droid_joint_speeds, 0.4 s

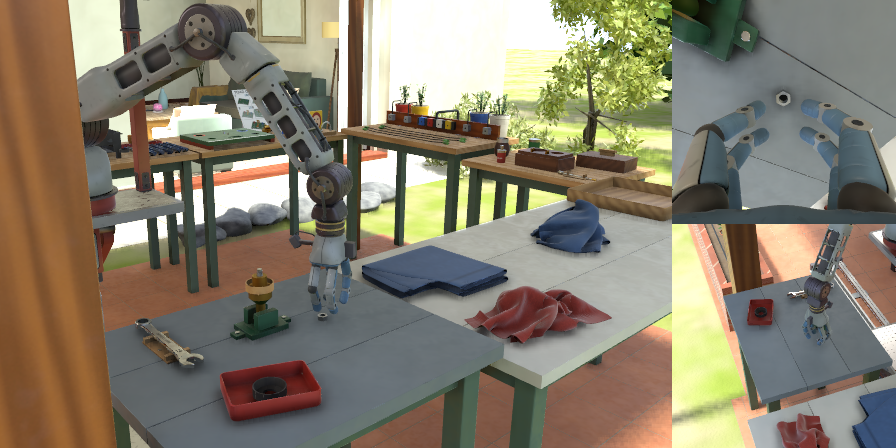R joints -30 57 88 0 34 -89, 731 311 45, 0 1 -100, -48 88 0, 38, tips 18 -27 147, 18 27 146, -18 27 147, -18 -27 146. Torso joints 556. Camera 1692 -491 590, -73 62 -29, 65 76 0

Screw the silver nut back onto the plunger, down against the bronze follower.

[0.00, 0.05, -0.02, 0.00, -0.03, -0.02, 0.72, 0.000, 0.009, 0.000, 0.000, -0.007, -0.001, 0.000, -0.008, 0.000, 0.000, 0.006, 0.000, 0.000]
